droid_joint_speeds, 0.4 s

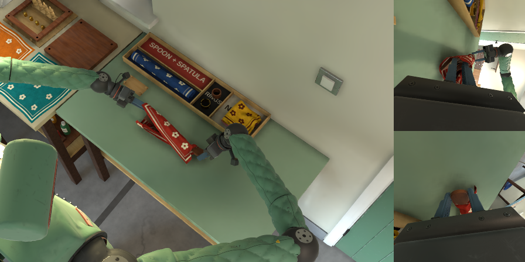R joints 71 38 -97 97 106 -62 -40, 683 -52 38, -33 44 -84, -94 -6 33, 39. L joints 49 65 -82 105 149 -26 161, 688 254 56, 29 -87 -40, -9 -44 89, 13. Torso joints 735. Base. Camera 16 -562 1809, 36 30 -88, 64 -77 0

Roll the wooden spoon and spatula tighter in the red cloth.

[0.00, 0.00, 0.00, 0.00, 0.00, 0.00, 0.00, 0.73, -0.03, 0.03, 0.07, -0.09, 0.01, -0.23, -0.17, 0.88, 0.000, 0.000, 0.000, 0.000]
